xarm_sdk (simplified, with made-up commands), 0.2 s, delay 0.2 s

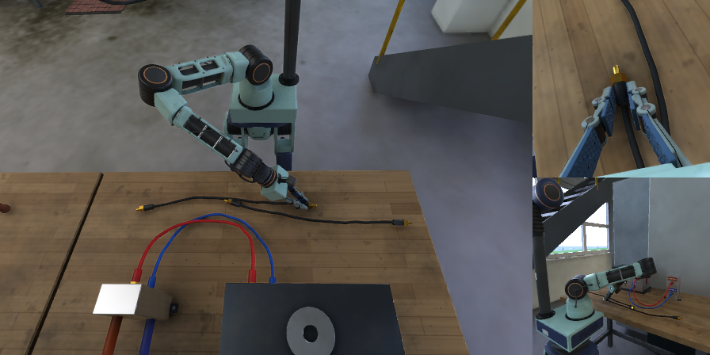R 457 178 27, 6 63 -78, 99 -11 -1, 19. Base. Camera 873 88 865, -53 -4 -85, -3 100 -3
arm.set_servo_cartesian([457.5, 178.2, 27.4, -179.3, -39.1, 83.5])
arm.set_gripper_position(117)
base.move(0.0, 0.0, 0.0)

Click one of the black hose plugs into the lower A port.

arm.set_servo_cartesian([453.4, 195.8, 62.9, -179.3, -39.1, 82.0])
arm.set_gripper_position(1)
base.move(0.2, 0.0, 0.0)
